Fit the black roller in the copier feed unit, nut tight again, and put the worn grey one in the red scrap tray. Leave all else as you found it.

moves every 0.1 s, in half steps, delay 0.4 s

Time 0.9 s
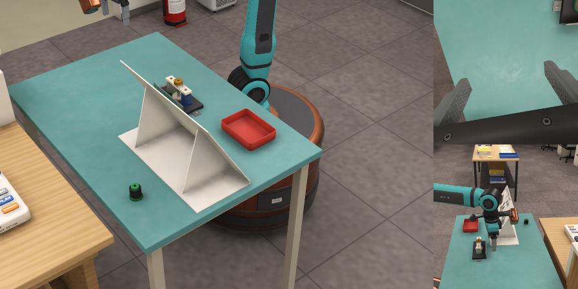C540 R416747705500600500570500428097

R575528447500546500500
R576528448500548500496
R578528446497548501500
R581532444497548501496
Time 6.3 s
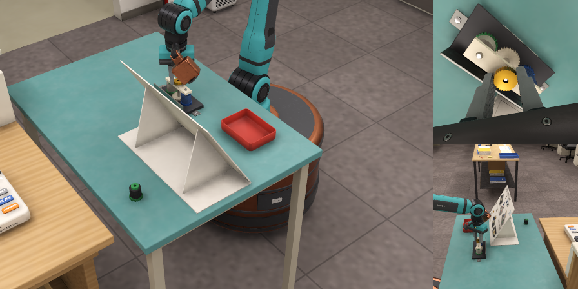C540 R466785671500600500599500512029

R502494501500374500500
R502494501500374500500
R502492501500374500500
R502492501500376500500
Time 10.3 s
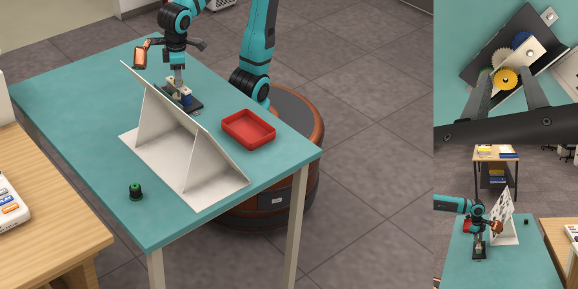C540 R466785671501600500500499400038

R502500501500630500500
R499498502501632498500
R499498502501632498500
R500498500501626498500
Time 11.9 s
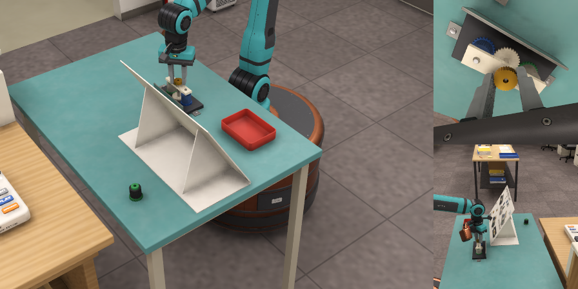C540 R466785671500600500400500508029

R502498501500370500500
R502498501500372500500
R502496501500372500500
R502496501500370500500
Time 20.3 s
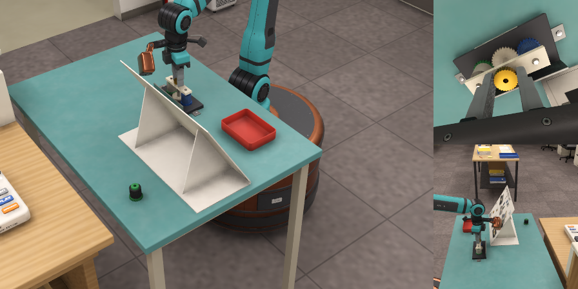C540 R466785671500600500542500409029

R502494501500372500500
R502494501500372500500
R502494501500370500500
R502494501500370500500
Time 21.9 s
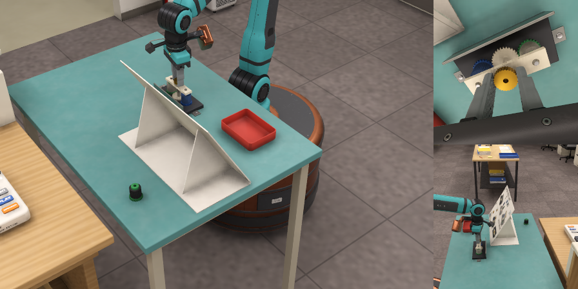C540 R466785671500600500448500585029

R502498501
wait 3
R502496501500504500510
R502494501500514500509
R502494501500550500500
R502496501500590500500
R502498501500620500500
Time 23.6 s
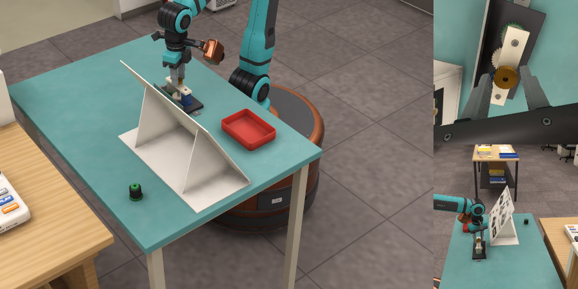C540 R466784671500600500549500587038

R502498501499632502500
R502498501500632500500
R501498503500632500500
R501498503500630500500
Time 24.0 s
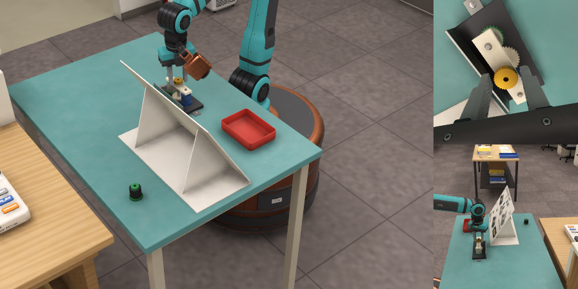C540 R466785671500600500597500525038

R501498503499630502500
R502498501499630502500
R502500501500632500500
R502500501500632500500
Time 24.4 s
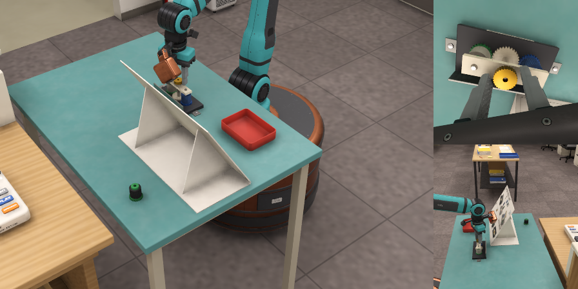C540 R466785671501600500585500447038

R502500501500630500500
R502498501502630501500
R502498501500630500500
R500498500500632500500
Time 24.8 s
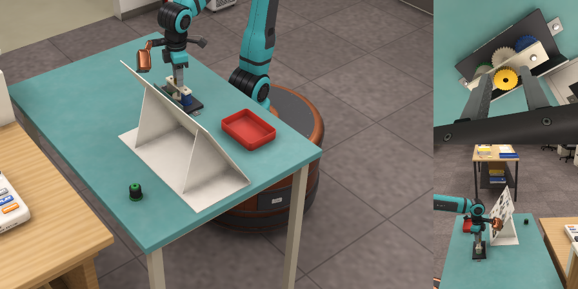C540 R466785671500600500530500405038

R502498501500632500500
R502498501501632498500
R502498501501630498500
R501500503501630498500
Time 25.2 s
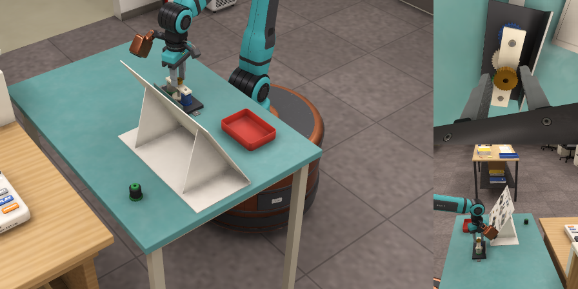C540 R466785671500600499444500417038

R501500503501624498500
R501498503500596500500
R500498500500562500484
R500498500500530500500
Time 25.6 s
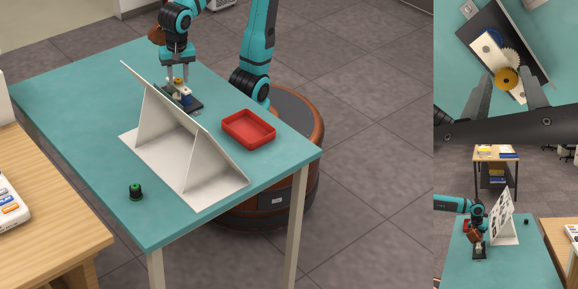C540 R466785671500600499403500474038

R502498501501510498500
R502498501500482500500
R502498501500452500500
R502498501500416500490
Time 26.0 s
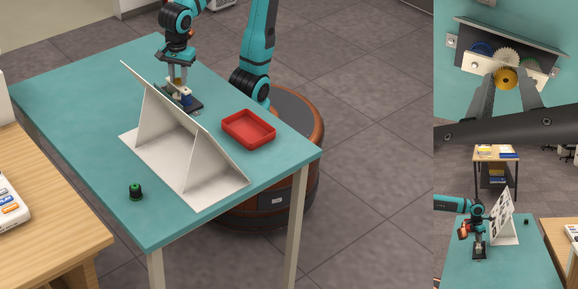C540 R466785671500600500408500538029

R502498501500390500500
R502498501500376500500
R502498501500372500500
R502498501500372500500
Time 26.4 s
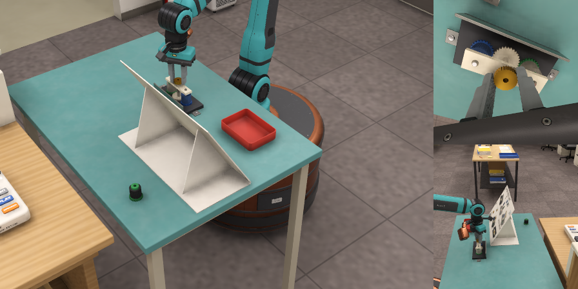C540 R466785671500600500403500524029

R502498501500370500500
R502498501500370500500
R502496501500370500500
R502496501500370500500
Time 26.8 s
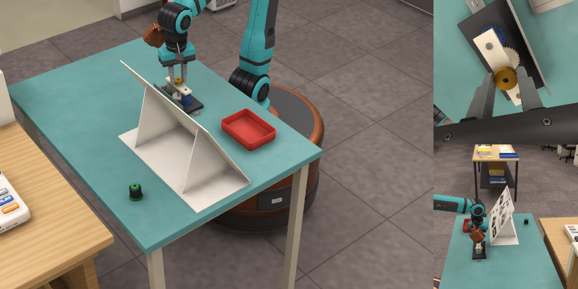C540 R466785671500600500412500452029

R502496501500370500500
R502496501500370500500
R502496501500372500500
R502496501500372500500
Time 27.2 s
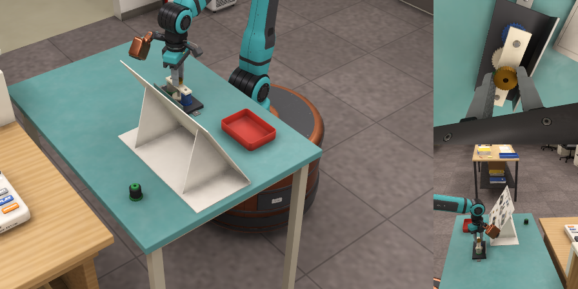C540 R466785671500600500473500404029

R502496501500370500500
R502496501500370500500
R502496501500370500500
R502496501500370500500
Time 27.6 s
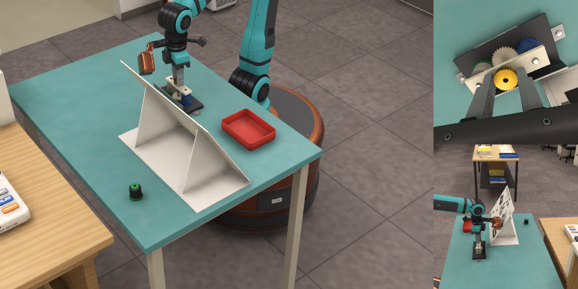C540 R466785671500600500550500414029

R502496501500370500500
R502494501500370500500
R502494501500372500500
R502494501500372500500
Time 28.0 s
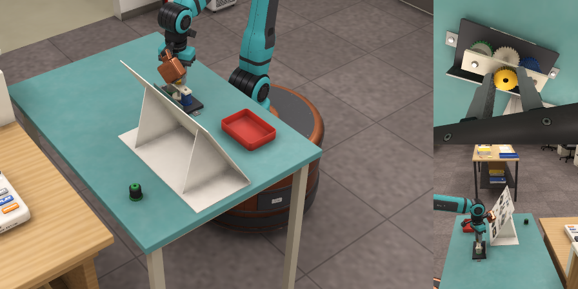C540 R466785671500600500594500466029

R502494501500370500500
R502494501500370500500
R502494501500370500500
R502494501500372500500
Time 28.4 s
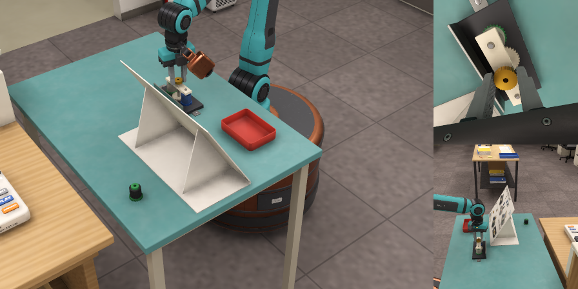C540 R466785671500600500585500552029

R502494501500370500500
R502494501500370500500
R502494501500378500500
R502494501500416500500
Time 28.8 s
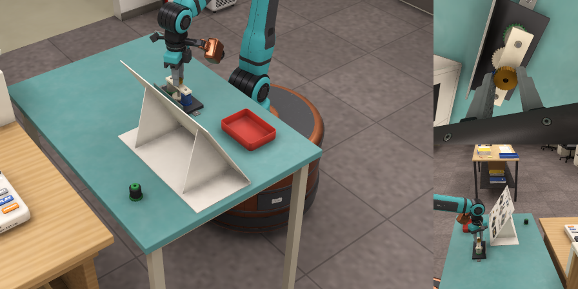C540 R466785671500600500522500598029

R502494501500458500500
hold
hold
hold
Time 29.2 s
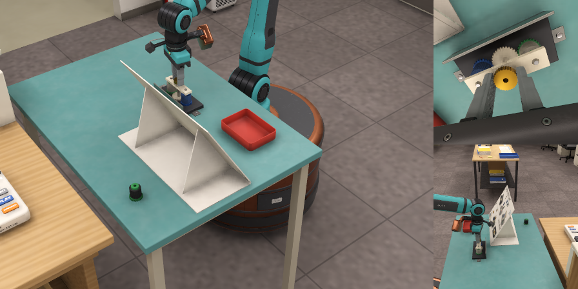C540 R466785671500600500448500585029

R502498501
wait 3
R502496501500504500510
R502494501500514500509
R502494501498550499500
R500496500498590499500
R500498500500620500500
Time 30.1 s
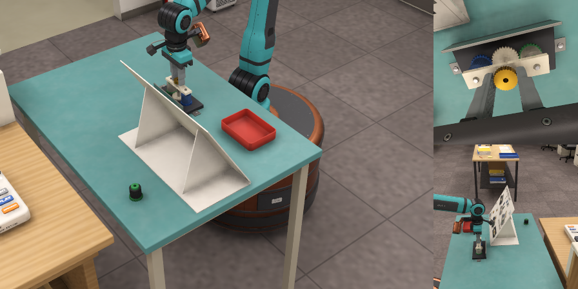C540 R466785671500600500439500579029

R500498500500630500500
R501498503500632500500
R501498503500632500500
R501500503500632500500
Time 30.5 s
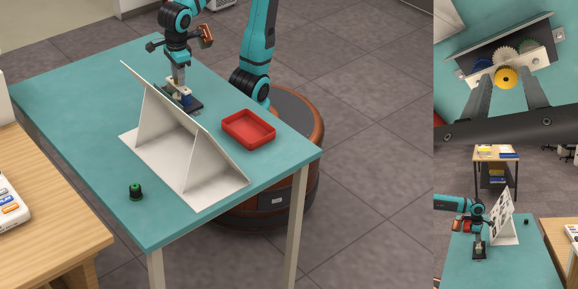C540 R466784671500600500461500592038

R502500501500630500500
R502498501499630502500
R502498501499630502500
R502498501497632501500
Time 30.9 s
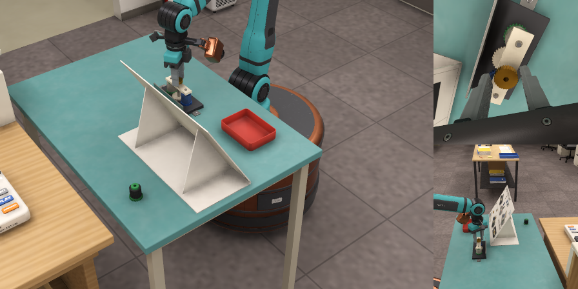C540 R466784671500600500540500592038

R502500501498632499500
R501498503500632500500
R501498503500630500500
R502498501499630502500
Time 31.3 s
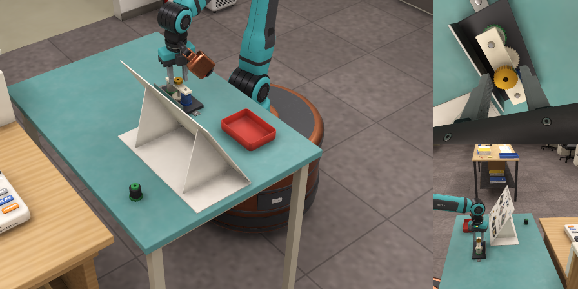C540 R466784671500600501594500535038

R502498501499630502500
R502498501500632500500
R502498501500632500500
R502500501500630500500
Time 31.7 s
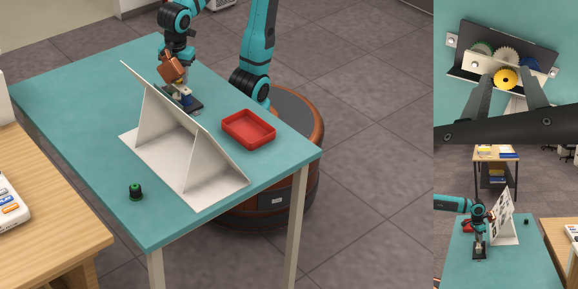C540 R466784671501600500590499456038

R502500501502630501500
R501498503503630499500
R502498501501632498500
R502498501500632500500
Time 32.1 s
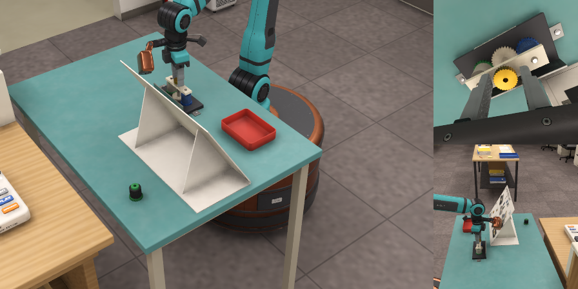C540 R466784671501600499530499405038

R502498501500630500500
R501498503500630500500
R499500502501630498500
R500500500501632498500
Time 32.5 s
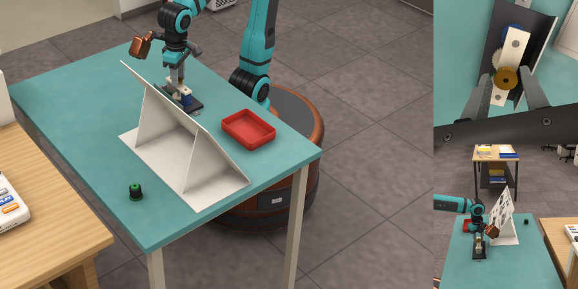C540 R466784671500600500462500408038

R500500500501626498500
R502498501500596500500
R502498501500560500484
R502498501500530500500
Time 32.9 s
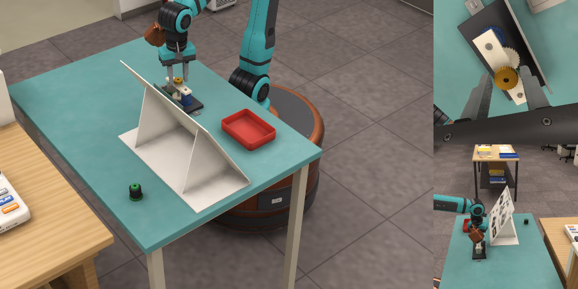C540 R466785671500600499404500474038

R502498501501510498500
R502498501500482500500
R502498501500452500500
R502498501500414500490
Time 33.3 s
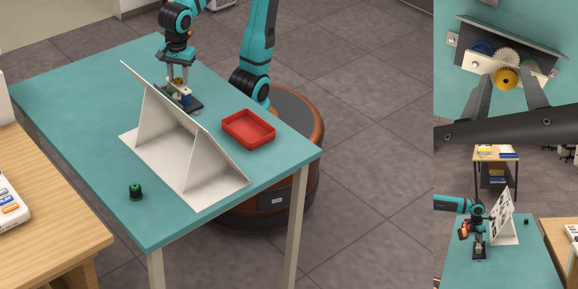C540 R466785671500600500407500536030

R502498501500388500500
R502498501500370500500
R502498501500366500500
R502496501500364500500
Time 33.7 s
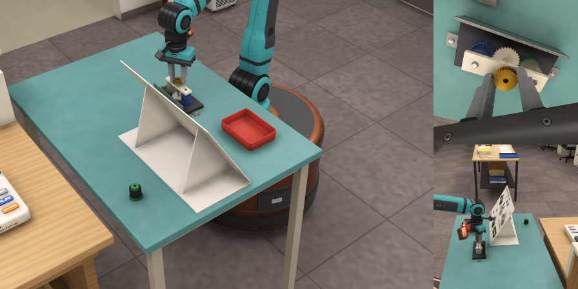C540 R466785671500600500406500534029

R502496501500364500500
R502496501500364500500
R502496501500364500500
R502496501498366499500
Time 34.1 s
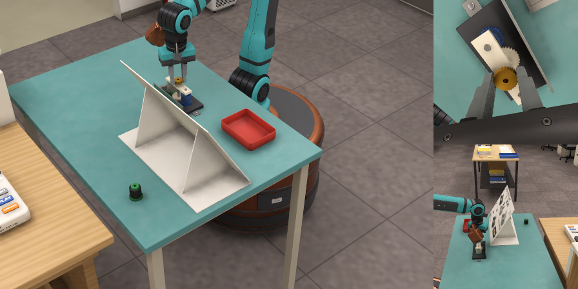C540 R466785671500600500409500458029

R502496501498366499500
R502496501498364499500
R502496501499364502500
R502494501498364499500
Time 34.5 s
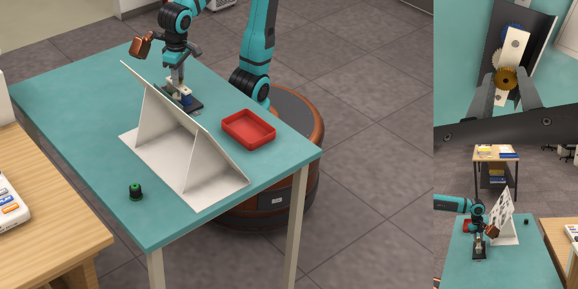C540 R466785671500600500470500404029

R502494501498366499500
R502494501500364500500
R502494501498364499500
R502494501498364499500
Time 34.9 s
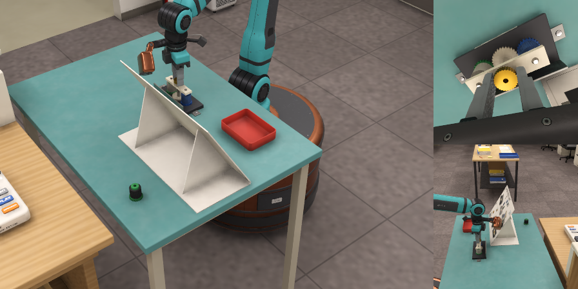C540 R466785671500600500551500414029

R502494501500366500500
R502494501500364500500
R502494501500364500500
R502496501500364500500
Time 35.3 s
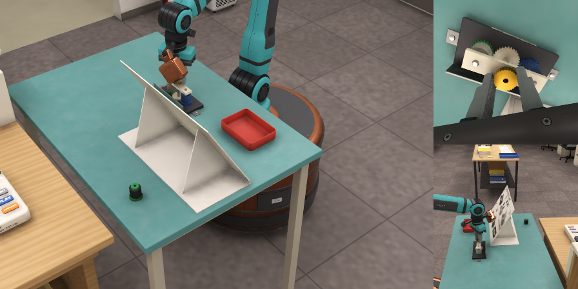C540 R466785671500600500598500480029

R502496501500372500500
R500496500501412498500
R500498500501456498500
hold
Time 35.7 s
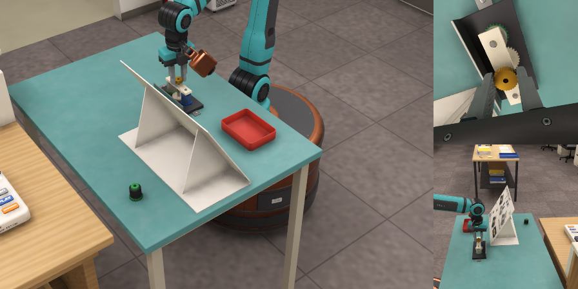C540 R466784671500600500581501559029

hold
hold
R502484501
R504468498499502502500
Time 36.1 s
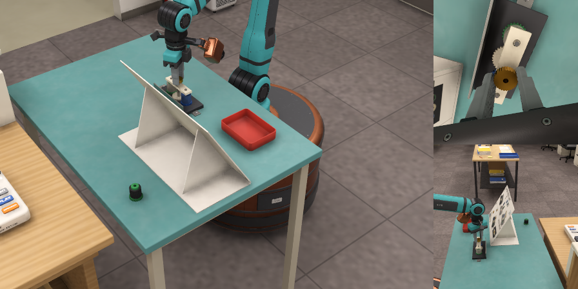C540 R466784671501600500534500594029

R517456482499508502500
R534456460500512500500
R555470433500516500500
R568488414500516500500
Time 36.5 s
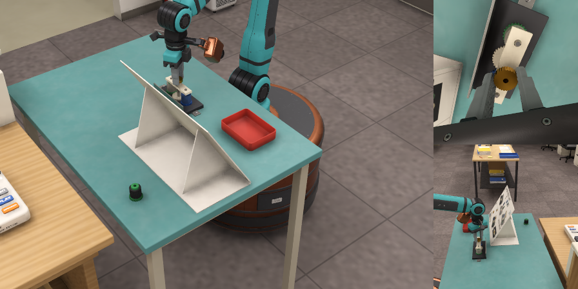C540 R466783671501600500533500594029

R577504405498516499500
R577518405498518499500
R566546417498520499500
R554576435498520499500
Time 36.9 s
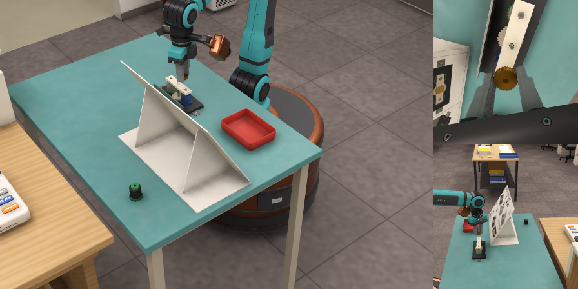C540 R472776663500600500540500592029

R533596462499518497500
R516596484498516499500
R504578498498512499500
R502556501
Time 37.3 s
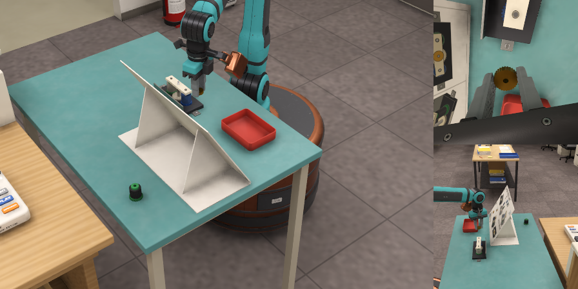C540 R484780648499600500549500587029

R501536503
R501524503
R501514503
hold
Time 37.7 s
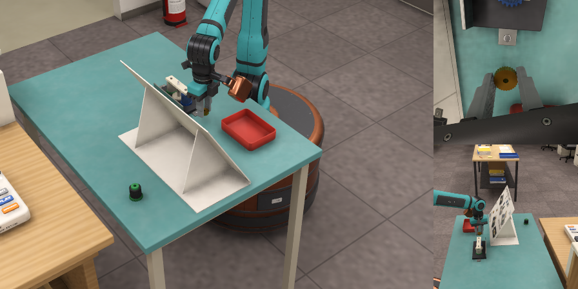C540 R488796643500600500557500582029

hold
hold
R500498500500500500513
hold
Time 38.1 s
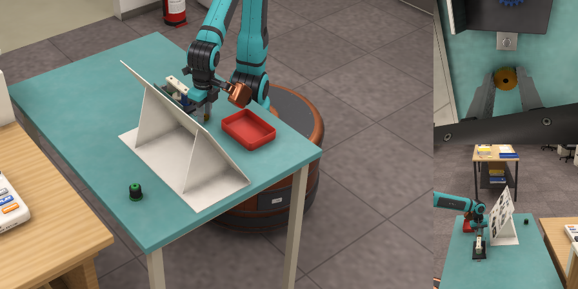C540 R488802643500600500558500581029

hold
hold
R501498503
hold
hold
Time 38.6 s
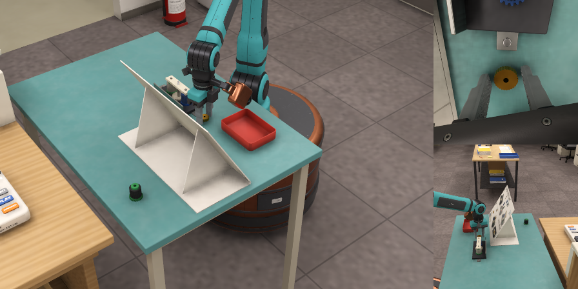C540 R488802643500600500558500581042

R502482501500502500500
R502460501500504500500
R501430503500508500500
R496408507500512500500
R485396522500516500500
R471398539500518500500
R452422564500518500500
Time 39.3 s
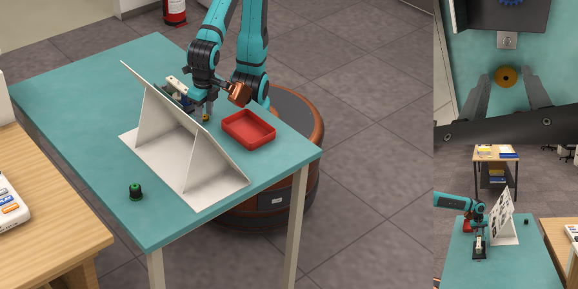C540 R488801643500600500559500581042

R437450583500518500500
R428478596500518500500
R425494599500516500500
R432518589502516501500
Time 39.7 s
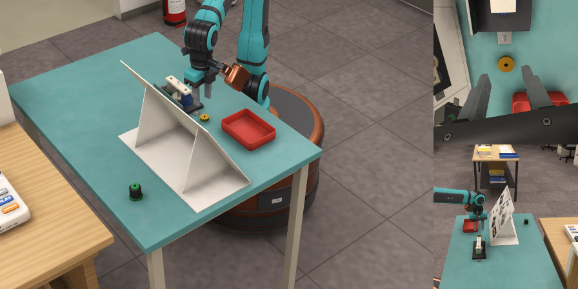C540 R486783646500600500566500575042

R445538574502516501500
R466550547
R484550523501508503500
R494542508
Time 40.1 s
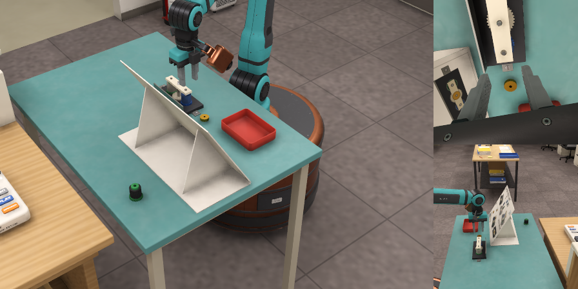C540 R474776661501600499573500568042

R499532502
hold
R502506501
hold
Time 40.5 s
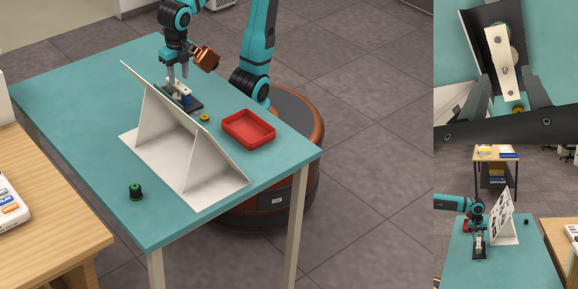C540 R467783670501600499578499563042

R502498501500500500474
hold
hold
hold
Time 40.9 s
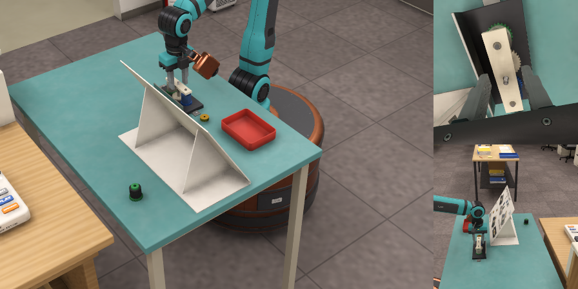C540 R466788671500600500579500561042

hold
hold
R501486503
R501472503
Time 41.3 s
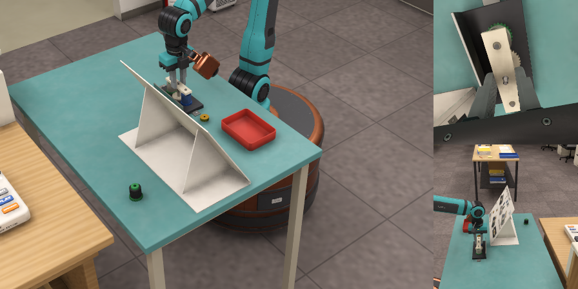C540 R466788671500600500579500561025

R501456503
R507450504
R527450521
R551460539
R574484558
R580514564
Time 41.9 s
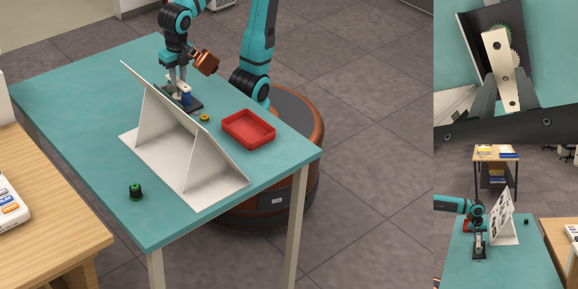C540 R466784671500600500579500561025

R568554553
R546584536
R524598519
R509590508
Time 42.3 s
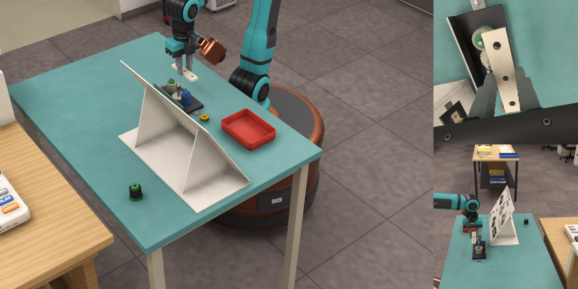C540 R473778676500600500579500561025

R503570502
R502548501
R502530501
R501522503
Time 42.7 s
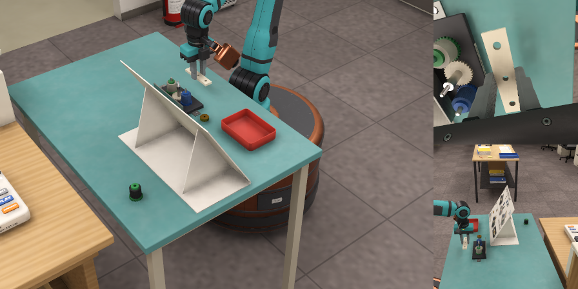C540 R482788683500600500579500561025

hold
R500506500
hold
hold
